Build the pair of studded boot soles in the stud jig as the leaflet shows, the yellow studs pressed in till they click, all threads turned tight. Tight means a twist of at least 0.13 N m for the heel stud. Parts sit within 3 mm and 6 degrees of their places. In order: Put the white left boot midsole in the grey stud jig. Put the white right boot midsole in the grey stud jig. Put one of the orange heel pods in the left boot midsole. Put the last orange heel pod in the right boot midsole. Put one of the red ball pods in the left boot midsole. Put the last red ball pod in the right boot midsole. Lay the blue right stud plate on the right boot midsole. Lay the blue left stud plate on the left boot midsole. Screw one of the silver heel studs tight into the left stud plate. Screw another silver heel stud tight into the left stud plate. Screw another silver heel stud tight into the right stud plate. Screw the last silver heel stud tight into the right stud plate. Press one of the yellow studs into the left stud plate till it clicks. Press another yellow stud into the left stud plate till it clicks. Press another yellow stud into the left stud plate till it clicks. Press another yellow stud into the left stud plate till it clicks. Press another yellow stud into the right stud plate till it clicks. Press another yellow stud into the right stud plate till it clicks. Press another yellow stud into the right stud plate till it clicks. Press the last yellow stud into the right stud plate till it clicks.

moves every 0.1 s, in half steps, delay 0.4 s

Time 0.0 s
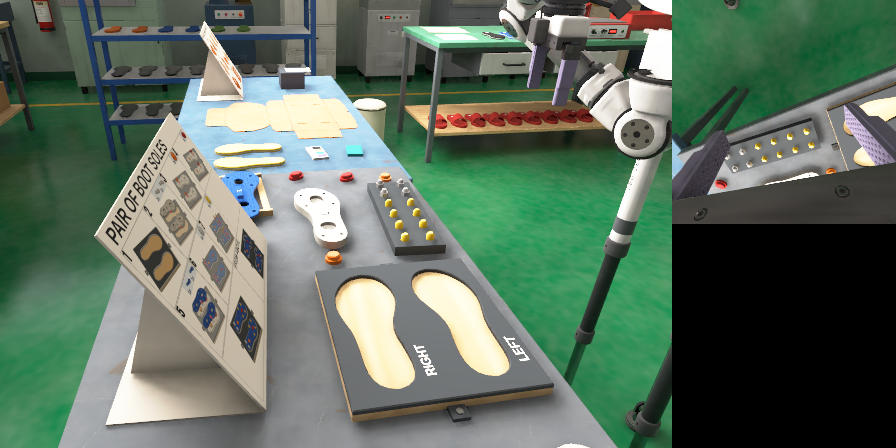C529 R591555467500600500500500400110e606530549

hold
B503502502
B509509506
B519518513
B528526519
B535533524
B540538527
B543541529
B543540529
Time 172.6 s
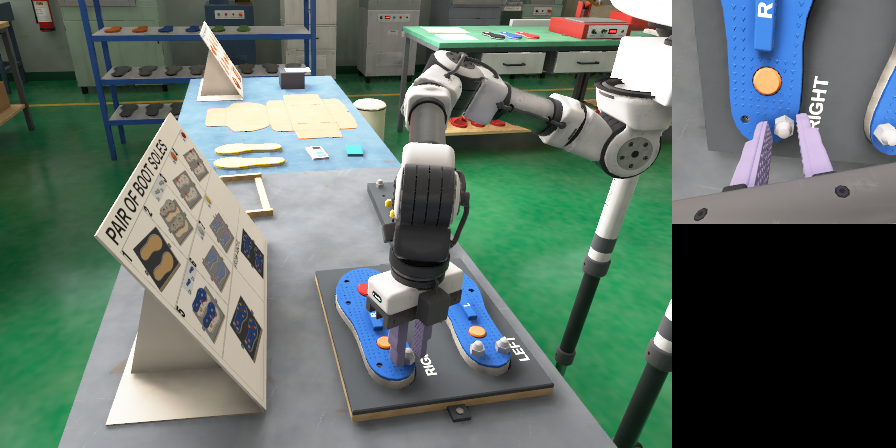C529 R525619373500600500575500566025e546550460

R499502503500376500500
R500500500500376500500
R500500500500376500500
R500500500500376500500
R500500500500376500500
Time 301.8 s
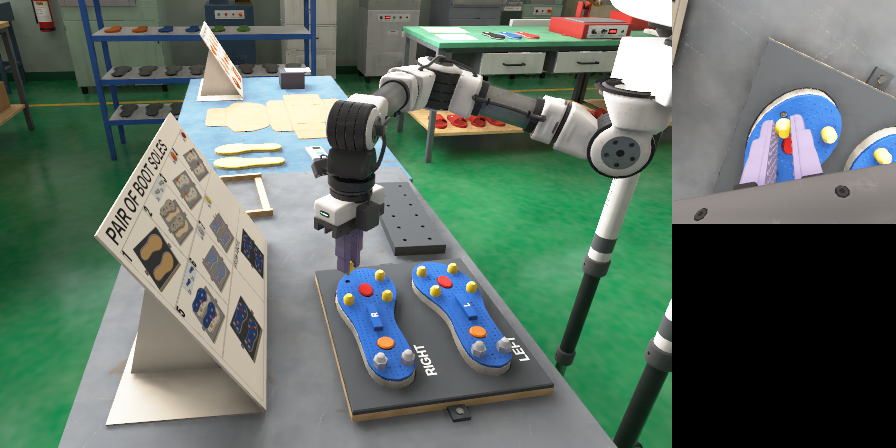C529 R506614418500600500568500573014e548558498

R500534500
R500526500
R500514500
R500506500
hold
hold
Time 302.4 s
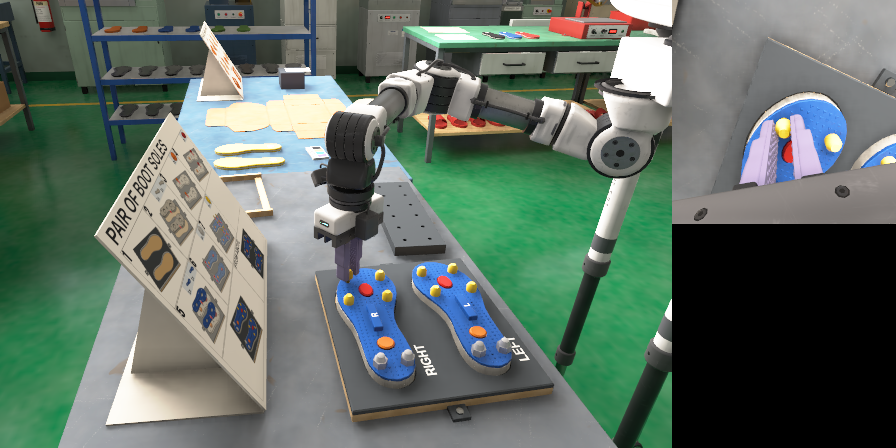C529 R506619418500600500568500573014e548560498

R500508500
R500512500
R500516500
R500518500
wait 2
R500510500
R500504500
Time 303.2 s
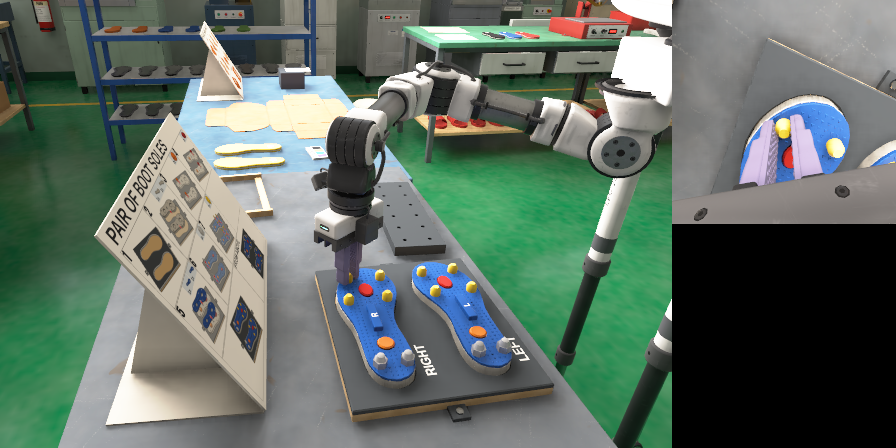C529 R506620418499600500568501573014e548560498

R500498500
R502492499
R502490499
hold
hold
R500498500
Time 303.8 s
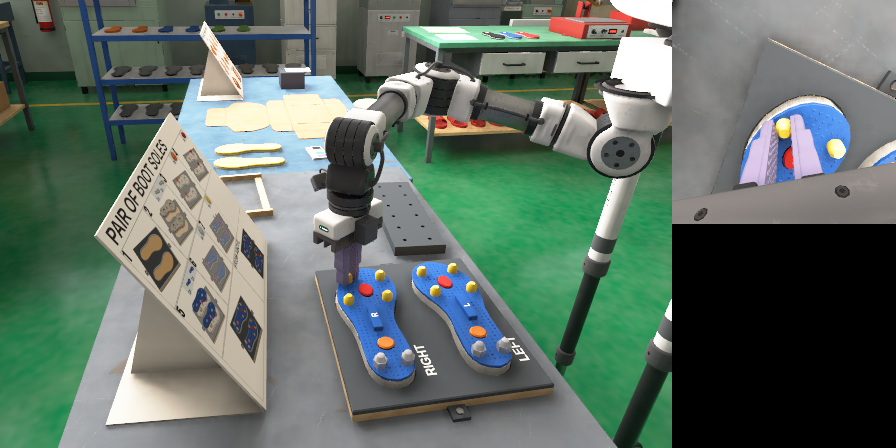C529 R506619418500600500568500573014e548560498

R500500500
R500504500
R500510500500500500511
R500510500
hold
hold
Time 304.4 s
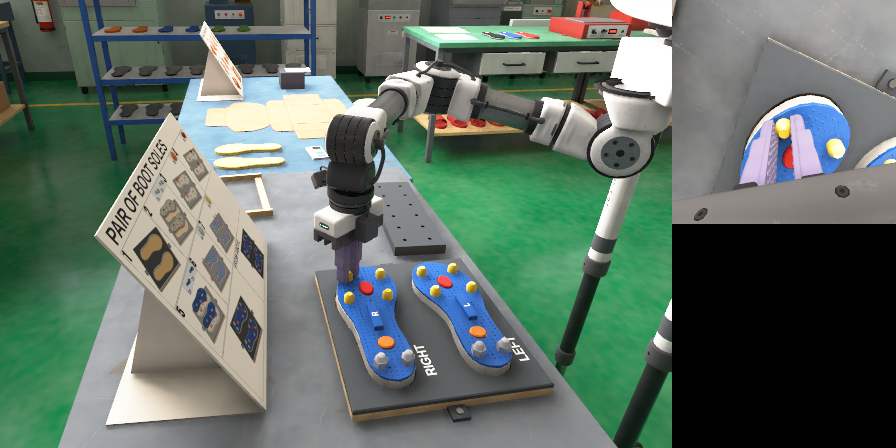C529 R506619418500600500568500573014e548560498

R500500500
hold
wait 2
R500478500500500500504
R501450502500500500514
R505418502
